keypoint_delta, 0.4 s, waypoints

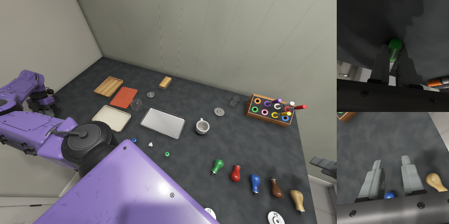R 476 409 82, 15 83 54, 74 27 -61, 30. L -629 565 344, 0 86 -50, 100 1 2, 16. Base. Head 40 55. Camera 1405, 0 82 57, 100 0 0

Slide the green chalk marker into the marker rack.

L511449506486500499517500500 B500500500
